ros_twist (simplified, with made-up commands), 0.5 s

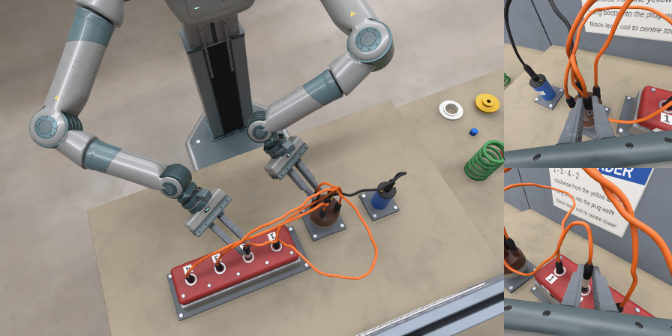R 761 -177 224, 71 41 -58, 50 -86 0, 17. L 677 72 197, 64 37 -67, 50 -86 0, 17. Base. Camera 1050 -188 1260, -43 10 -90, 35 93 -7

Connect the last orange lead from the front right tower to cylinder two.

right_twist: {linear: {x: -0.003, y: -0.004, z: -0.027}, angular: {x: 0.00, y: 0.00, z: 0.00}}
right_gripper: {position: 0.000}
left_twist: {linear: {x: -0.002, y: 0.001, z: -0.018}, angular: {x: 0.00, y: 0.00, z: 0.00}}
left_gripper: {position: 0.000}
cmd_vel: {linear: {x: 0.000, y: 0.000}, angular: {z: 0.000}}
